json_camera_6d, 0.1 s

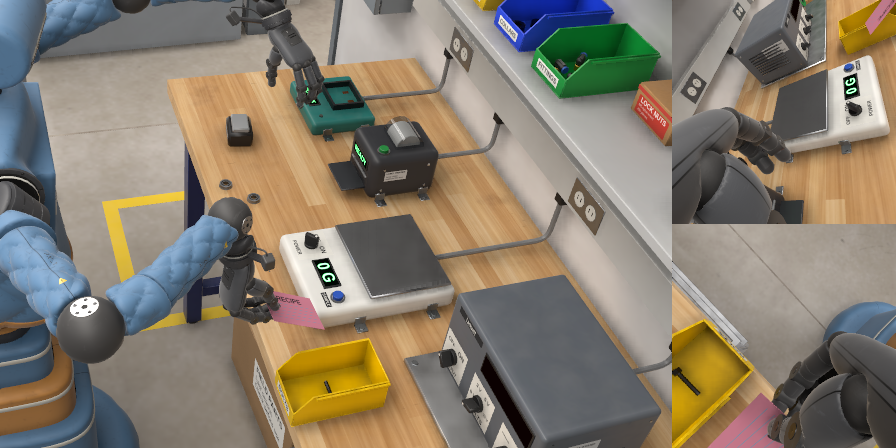R -115 148 1592, 59 35 72, -65 74 17, 0, tips 17 42 122, 24 56 124, 6 53 124, -13 50 121. L -102 -285 1913, -11 74 66, -75 -50 43, 76, tips 16 0 124, 28 -93 125, 6 -93 125, -17 -93 121. Camera 1346, 12 -74 -67
{"right": {"position": [-0.115, 0.148, 1.592], "rotation": [0.478, 0.567, -0.671, -0.647, 0.744, 0.167], "gripper": 0.000, "thumb": [0.017, 0.042, 0.122], "index": [0.024, 0.056, 0.124], "middle": [0.006, 0.053, 0.124], "ring": [-0.013, 0.050, 0.121]}, "left": {"position": [-0.102, -0.285, 1.913], "rotation": [-0.647, 0.454, -0.612, -0.754, -0.497, 0.429], "gripper": 0.076, "thumb": [0.016, 0.000, 0.124], "index": [0.028, -0.093, 0.125], "middle": [0.006, -0.093, 0.125], "ring": [-0.017, -0.093, 0.121]}}

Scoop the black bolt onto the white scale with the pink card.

{"right": {"position": [-0.110, 0.180, 1.556], "rotation": [0.438, 0.577, -0.690, -0.703, 0.698, 0.137], "gripper": 0.000, "thumb": [0.021, 0.072, 0.106], "index": [0.022, 0.038, 0.115], "middle": [0.006, 0.043, 0.119], "ring": [-0.013, 0.045, 0.118]}, "left": {"position": [-0.102, -0.285, 1.913], "rotation": [-0.647, 0.454, -0.612, -0.754, -0.497, 0.429], "gripper": 0.076, "thumb": [0.016, 0.000, 0.124], "index": [0.027, -0.092, 0.125], "middle": [0.006, -0.092, 0.124], "ring": [-0.017, -0.092, 0.121]}}
